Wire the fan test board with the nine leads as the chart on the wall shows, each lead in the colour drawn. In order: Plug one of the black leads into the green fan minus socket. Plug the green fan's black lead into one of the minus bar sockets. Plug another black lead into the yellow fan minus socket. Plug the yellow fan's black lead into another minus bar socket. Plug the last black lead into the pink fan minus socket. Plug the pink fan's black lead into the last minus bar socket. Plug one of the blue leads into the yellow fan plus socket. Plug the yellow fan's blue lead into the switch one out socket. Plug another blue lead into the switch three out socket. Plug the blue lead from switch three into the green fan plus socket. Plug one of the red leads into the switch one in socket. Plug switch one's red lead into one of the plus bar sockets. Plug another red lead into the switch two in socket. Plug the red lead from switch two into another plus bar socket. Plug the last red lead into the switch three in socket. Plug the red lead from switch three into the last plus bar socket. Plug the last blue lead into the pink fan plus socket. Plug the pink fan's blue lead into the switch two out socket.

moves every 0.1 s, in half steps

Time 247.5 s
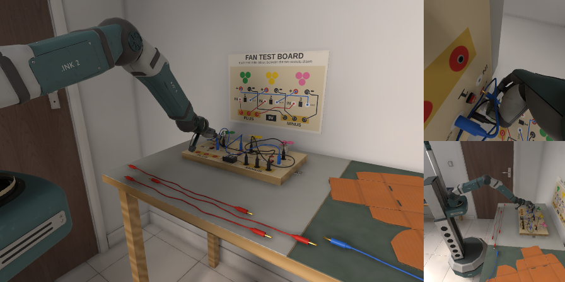C518 R507578504580549536459500591000t517537606i519556609m507545562e451490400

R494500494
R490500494
R488502493500500502500
R490502494
R492504494
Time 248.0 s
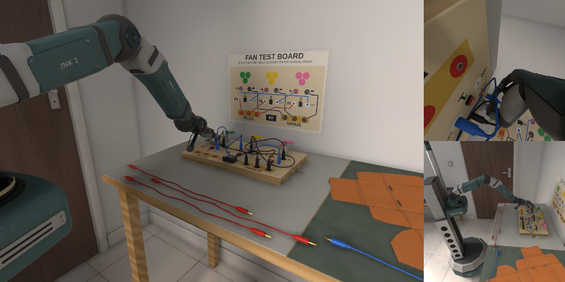C518 R506577502579549536459499591000t517537607i519556609m507545562e451488399

R490504494
R490504492498500502500
R492504494t503515491i503485490
R492504494500500502500
R494506494498502508500
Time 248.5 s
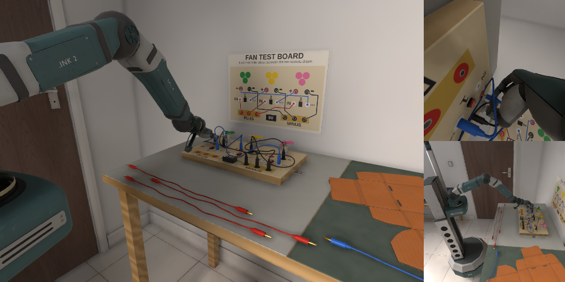C518 R504577501579550536459499591000t517537607i518556609m507545562e450487399

R498508498495504512500
R500510500495504512500
R500510498497504512500
R500506498
hold
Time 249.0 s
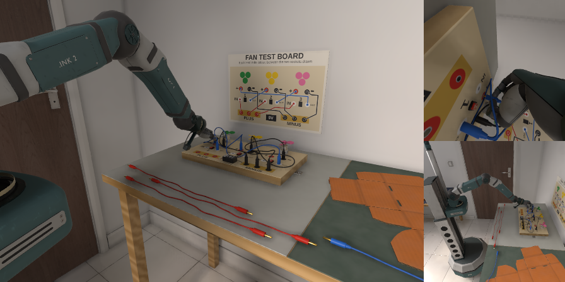C518 R504579501576557533462498592000t517537607i518556609m507545562e450487399

hold
hold
hold
hold
R500494498
R500486498
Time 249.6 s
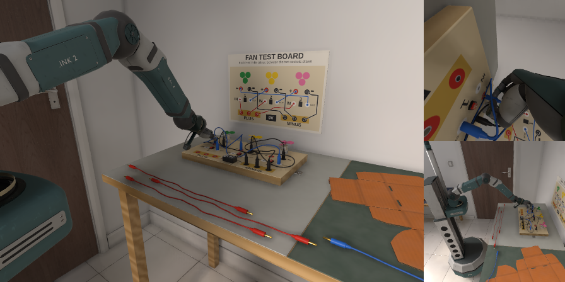C518 R504578501575557532462498592000t517536607i518556609m507545562e450486399

R500476498
R498474498500500500500
R498484498
Rt501512494i502488493
Rt501507496i502492495
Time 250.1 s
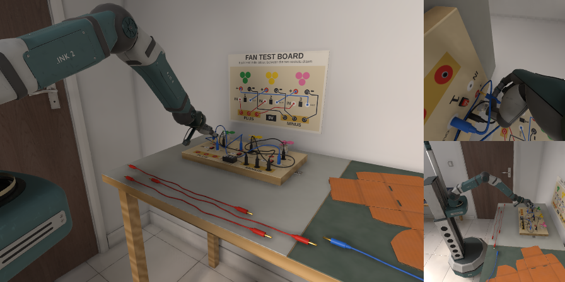C518 R504575501575557532462498592000t517536607i521555609m507545562e450483398

R500498500
hold
hold
hold
R506498508500500498500
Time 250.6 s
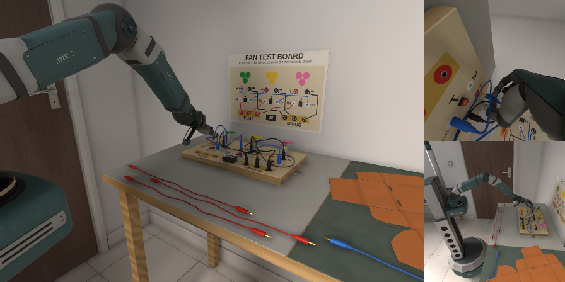C518 R504574501575557532462498592000t517536607i520555609m507545562e450483398

R509498518500498494500
R511498523502496492500
R511498523502496490500
R511500523502496492500
R509504518502498494500
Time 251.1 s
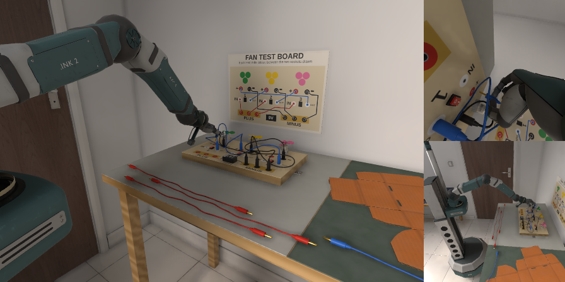C518 R507574507578551535459500591000t517536607i520555609m507545562e451488399

R503508512500498496500
R500512502
R496508496
R493504488
R489500483
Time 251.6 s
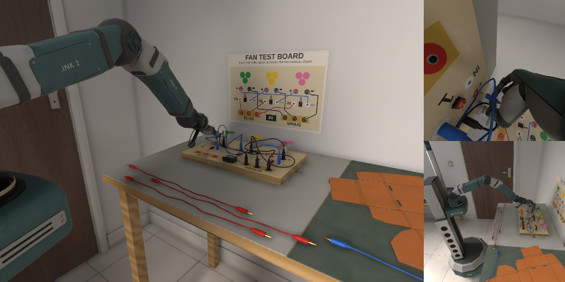C518 R507576507579550536459500591000t517536607i520555609m507545562e451490400

R485498479
R485500479
R485500477500500500500
R485502477
R485500477
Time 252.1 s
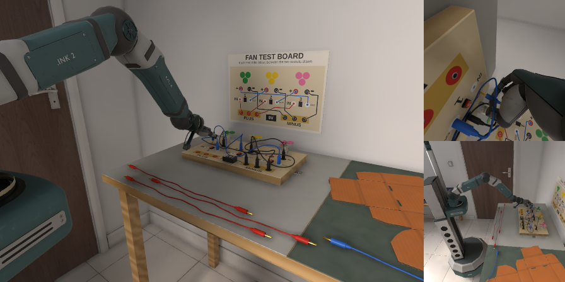C518 R502575501578550536458500591000t517536607i520555609m507545562e449485399

R487502479500500500500t501509496i501491495
R489502483t501510495i501490494
R502498500t501508496i501492495
R517498515
R525500523
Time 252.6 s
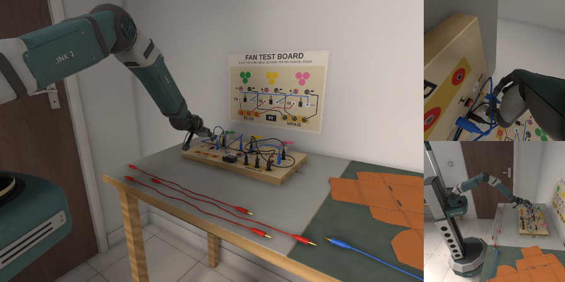C518 R503575500579550536458500591000t517536607i520555609m507545562e449483398

R523500523500502500500
R515500517
R510498510
hold
R502500502
